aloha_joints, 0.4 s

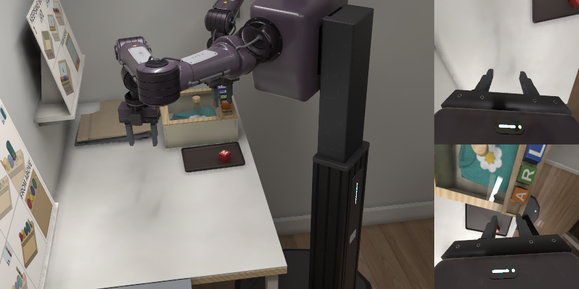R joints 104 16 -113 120 -67 3 39, 336 -25 157, 0 0 -100, -46 -89 0, 40. L joints 135 83 -138 125 -84 2 67, 352 360 197, 0 0 -100, -88 -47 0, 58. Torso joints 787. Base. Camera -719 1446 1096, 51 -69 -52, -82 -57 -5
[2.348, 1.454, -2.411, 2.178, -1.466, 0.029, 1.177, 0.53, 1.818, 0.273, -1.971, 2.086, -1.171, 0.045, 0.685, 0.36, 0.787, 0.000, 0.000, 0.000]

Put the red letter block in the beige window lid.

[2.348, 1.454, -2.411, 2.178, -1.466, 0.030, 1.178, 0.53, 1.784, 0.094, -1.929, 2.050, -1.177, 0.036, 0.669, 0.36, 0.787, 0.000, 0.000, 0.000]
